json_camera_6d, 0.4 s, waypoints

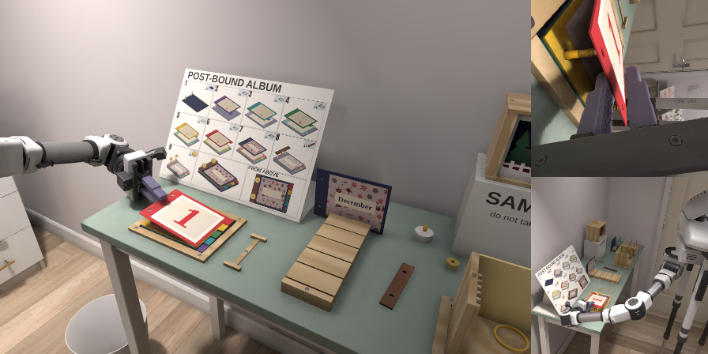R -233 49 785, 69 53 -49, 20 -80 -57, 14. Base. Camera 468, 1 -88 -48
{"arm": {"position": [-0.233, 0.049, 0.785], "rotation": [0.692, -0.298, 0.658, 0.199, -0.797, -0.570], "gripper": 0.014}, "base": [0.000, 0.000, 0.000]}

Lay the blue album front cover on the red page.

{"arm": {"position": [-0.235, 0.048, 0.787], "rotation": [0.692, -0.298, 0.658, 0.199, -0.797, -0.570], "gripper": 0.032}, "base": [0.000, 0.000, 0.000]}
